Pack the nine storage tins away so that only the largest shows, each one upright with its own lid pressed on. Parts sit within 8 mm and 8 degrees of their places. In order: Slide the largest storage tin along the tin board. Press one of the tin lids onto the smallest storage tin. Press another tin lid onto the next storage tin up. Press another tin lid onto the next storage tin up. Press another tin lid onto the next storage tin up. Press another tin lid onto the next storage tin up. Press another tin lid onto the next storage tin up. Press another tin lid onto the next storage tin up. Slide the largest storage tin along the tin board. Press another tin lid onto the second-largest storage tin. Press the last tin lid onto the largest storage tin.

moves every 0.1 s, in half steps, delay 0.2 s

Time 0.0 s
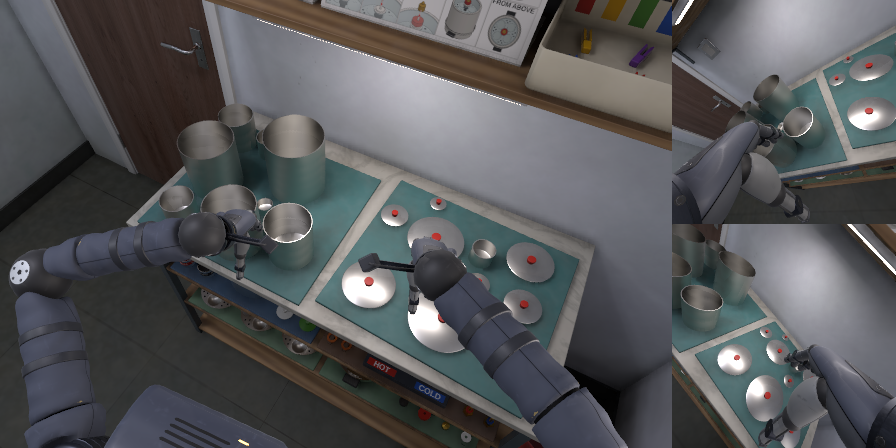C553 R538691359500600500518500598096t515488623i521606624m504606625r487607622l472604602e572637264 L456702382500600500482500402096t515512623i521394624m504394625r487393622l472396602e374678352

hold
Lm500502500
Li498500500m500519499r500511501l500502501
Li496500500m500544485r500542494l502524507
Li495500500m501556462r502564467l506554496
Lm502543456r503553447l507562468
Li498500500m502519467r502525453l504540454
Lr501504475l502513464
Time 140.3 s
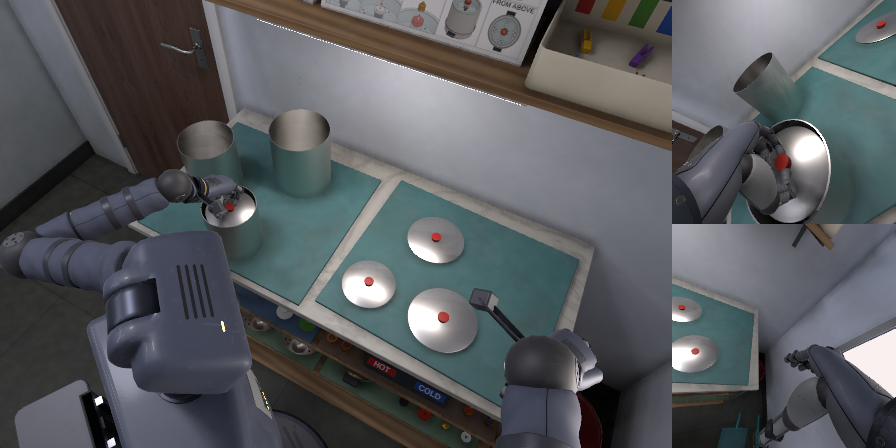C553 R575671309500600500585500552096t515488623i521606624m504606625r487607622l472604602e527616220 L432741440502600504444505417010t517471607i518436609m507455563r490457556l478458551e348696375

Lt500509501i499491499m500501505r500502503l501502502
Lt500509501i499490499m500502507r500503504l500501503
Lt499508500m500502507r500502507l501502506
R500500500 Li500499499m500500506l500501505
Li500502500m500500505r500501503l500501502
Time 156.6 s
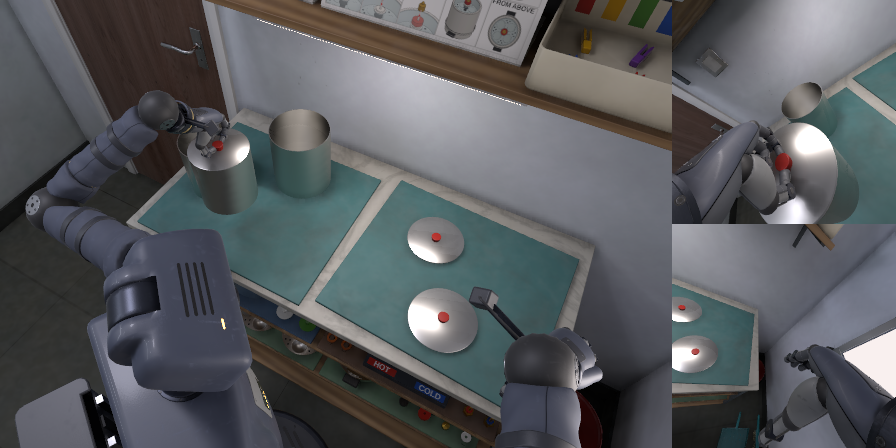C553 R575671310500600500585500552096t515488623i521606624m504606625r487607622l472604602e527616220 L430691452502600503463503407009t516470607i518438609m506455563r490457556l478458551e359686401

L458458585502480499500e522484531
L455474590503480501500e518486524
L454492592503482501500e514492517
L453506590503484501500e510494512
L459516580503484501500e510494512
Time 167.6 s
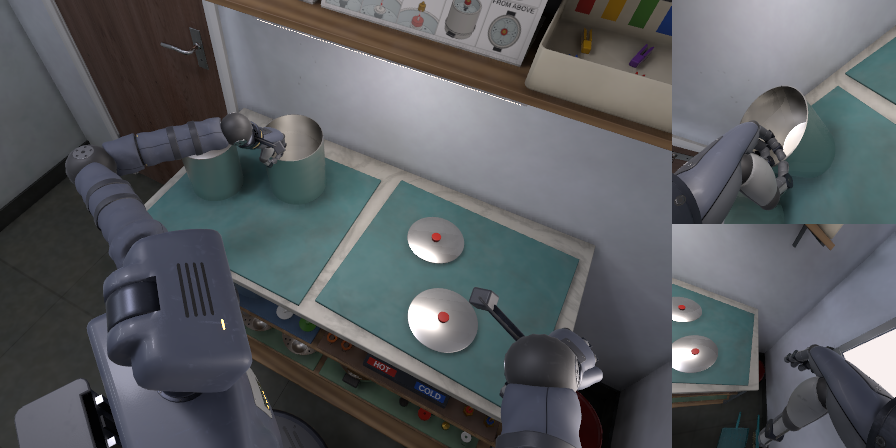C553 R575671310500600500585500552096t515488623i521606624m504606625r487607622l472604602e527616220 L459731470500600500452501412000t518459606i519446608m507456568r490460560l479460554e372680416

L479498461m500500497r500499498l500499498
L480498462
L483498468
L485498473m500499498r499499499l500499499
L489500480
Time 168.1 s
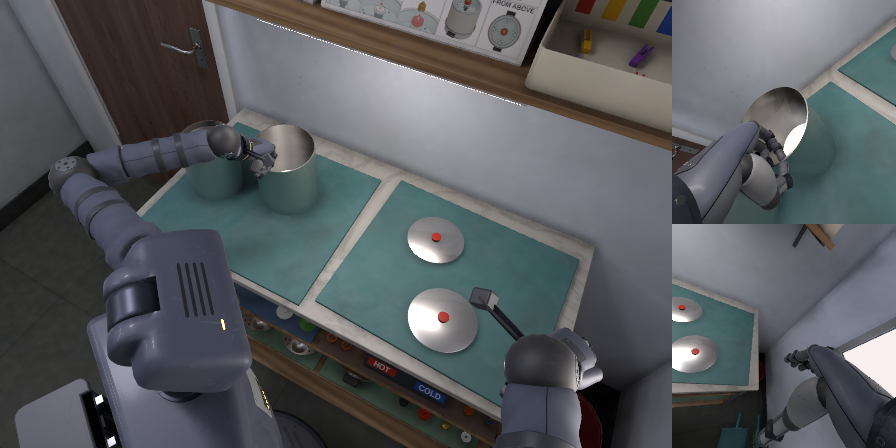C553 R575671310500600500585500552096t515488623i521606624m504606625r487607622l472604602e527616220 L453731460500600500452500412000t518459606i519446608m507456565r491459558l478459552e366681410

L493500485
L496504493r500499499
L497508497t501492495i502509494
Lt500497498i500503498
L499508498t500501500i500499500r500501501
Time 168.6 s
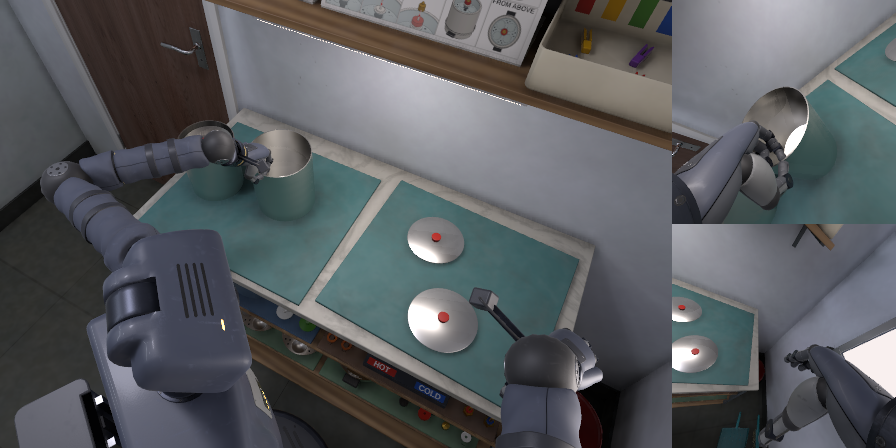C553 R575671310500600500585500552096t515488623i521606624m504606625r487607622l472604602e527616220 L452731457500600501452501412000t518459605i519446608m507455563r490458556l478458551e364682408

Lt500502500i500498500
Lt500504501i500497501
Lt500505500i499496500
Lt500509501i499491500m500501505r500500502l501502502
Li499491499m500502507r500499504l500501502
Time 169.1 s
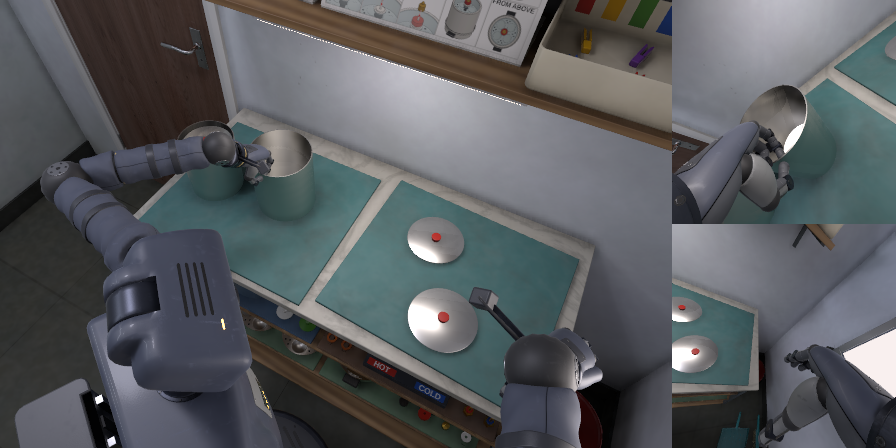C553 R575671310500600500585500552096t515488623i521606624m504606625r487607622l472604602e527616220 L452732457500600500452500412000t518463606i518441609m507455563r490459557l478458551e364682408

Li499493499m500502508r500500505l501502505
Lm499500506l500500504
Lt500501500i500501500m499499504l500501502
Li501503500m500500502r500500502l500500502
Lm500499503r500500502
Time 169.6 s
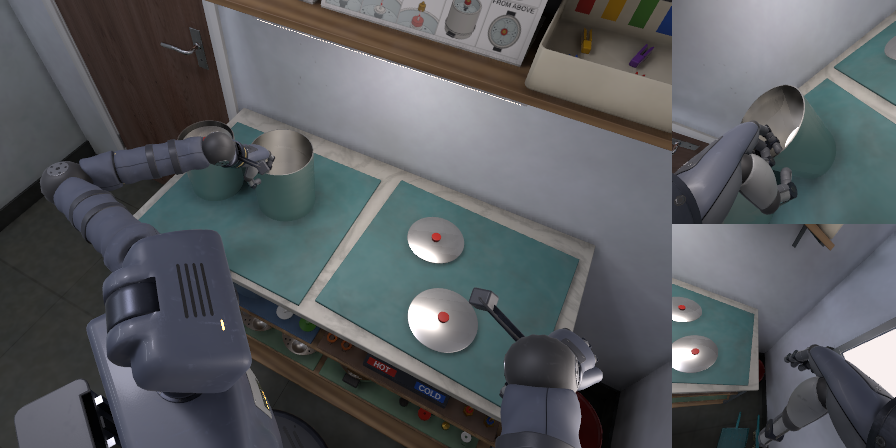C553 R575671310500600500585500552096t515488623i521606624m504606625r487607622l472604602e527616220 L452732457500600500452500412010t518470606i517432608m506457572r490459562l478460556e364682408

Li500502500r500500502
Lr500500502l500500502
L500500500m500499502
L500488500i500501500r500501501
L501472502m500500502r500501501
L500454500m500501500l501501501
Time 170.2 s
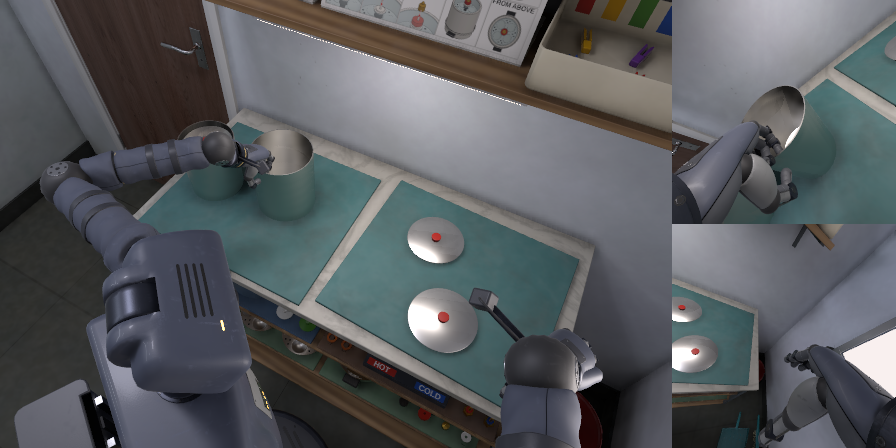C553 R575671310500600500585500552096t515488623i521606624m504606625r487607622l472604602e527616220 L452731457500600500452500412010t518470606i517435608m506456575r490459565l478460559e364682408

L504444499t499505500i499496500
L520450496500502500500t499509501i499492499m500500499
L542466493500506500500
L564484490500510500500t499505500
L579498490500512500500i500499500
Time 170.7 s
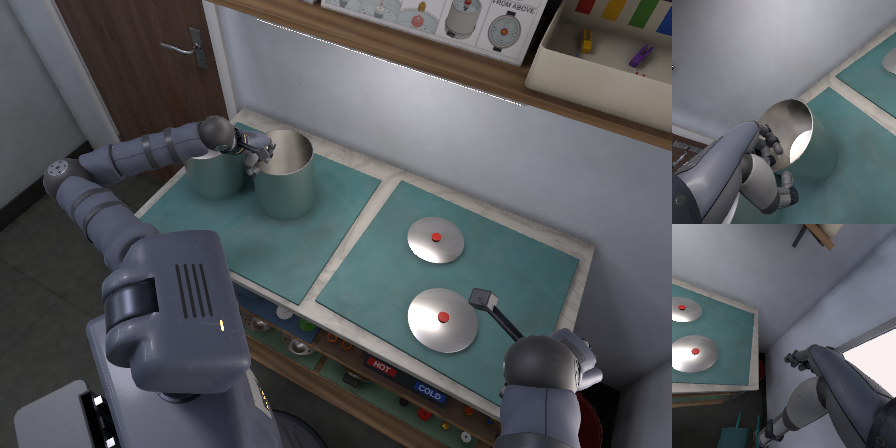C553 R575670310500600500585500552096t515488623i521606624m504606625r487607622l472604602e527616220 L456719456500600500451500413020t517478607i517429607m506457575r490460566l479461560e367681411

L590510486500512500500
L596518484500514500500
L600526483500516500500
L600532483500518500500
L598538484499518498500
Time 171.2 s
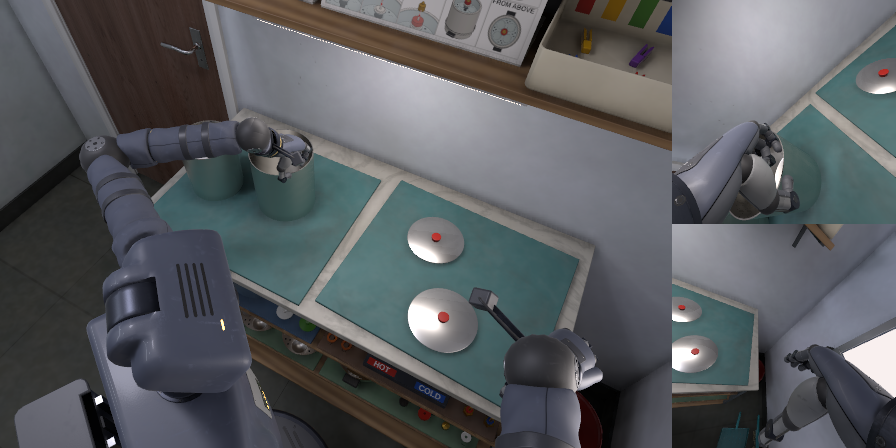C553 R575671310500600500585500552096t515488623i521606624m504606625r487607622l472604602e527616220 L480722453500600500440500420022t516479606i517428607m506456575r490460566l479461560e385677425

L598540485501518497500
Re501500502 L596542486502520499500e587494529
L596546484500520500500e588494524
L594544487501520497500e588500518
L594548487501520497500
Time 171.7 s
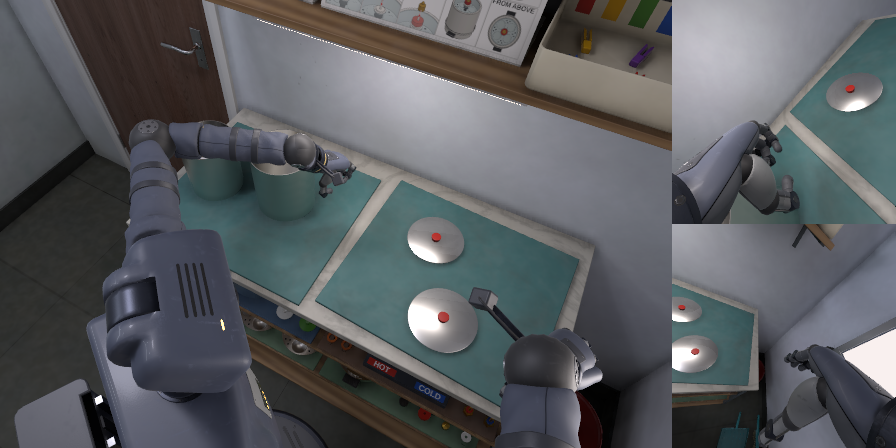C553 R575671310500600500585500552096t515488623i521606624m504606625r487607622l472604602e527616221 L507733449499600500427500432022t516479606i517428607m506456575r490460566l479461560e408675434

L593550487500518500500
L593550487500518500500
L593550487501518497500
L593552487501518497500
L593552487500516500500e591522483
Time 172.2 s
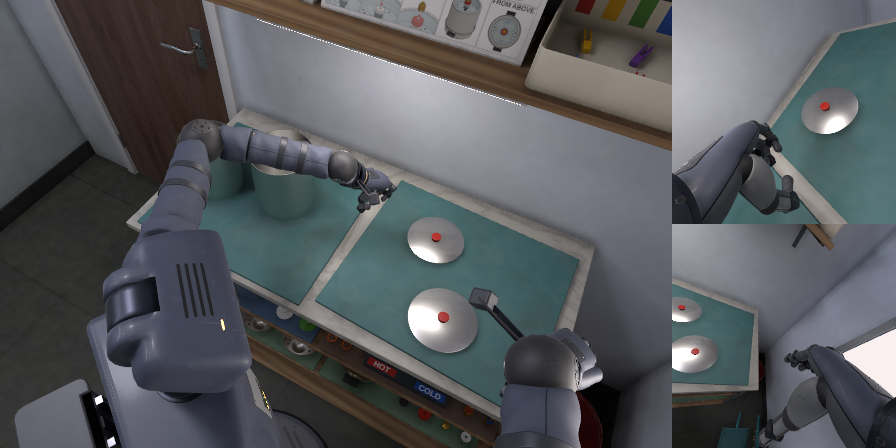C553 R575671310500600500585500552096t515488623i521606624m504606625r487607622l472604602e527616220 L532746445500600500416500446022t516479606i517428607m506456575r490460566l479461560e433679436

L593552489500514500500e595522476
L591550490501514497500
L589552488501514497500
L583548490499512498500
L575546493500510500500
